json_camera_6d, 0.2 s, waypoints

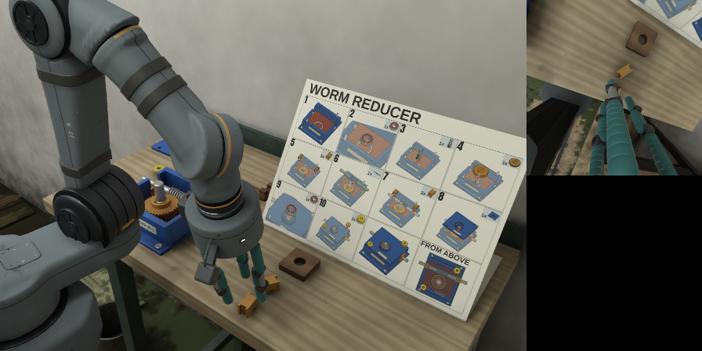R -31 178 792, 13 72 68, 86 -42 28, 46. Camera 629, -1 -84 -54
{"arm": {"position": [-0.031, 0.178, 0.792], "rotation": [-0.489, -0.554, 0.674, 0.863, -0.420, 0.281], "gripper": 0.046}}

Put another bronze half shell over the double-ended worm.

{"arm": {"position": [-0.032, 0.192, 0.803], "rotation": [-0.488, -0.552, 0.676, 0.864, -0.418, 0.281], "gripper": 0.046}}
